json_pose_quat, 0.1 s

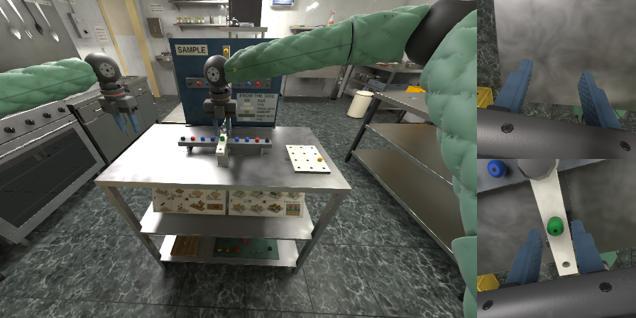R 701 71 138, 0 0 -100, -4 -100 0, 32. L 724 442 142, 0 0 -100, -14 -99 0, 50. Camera 150 5 430, 80 0 -61, 1 -100 0
{"right": {"position": [0.701, 0.071, 0.138], "rotation": [0.000, 1.000, -0.018, 0.000], "gripper": 0.032}, "left": {"position": [0.724, 0.442, 0.142], "rotation": [0.001, -0.997, 0.072, 0.000], "gripper": 0.050}}

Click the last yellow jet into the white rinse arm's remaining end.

{"right": {"position": [0.700, 0.053, 0.158], "rotation": [0.001, 1.000, -0.019, -0.001]}}
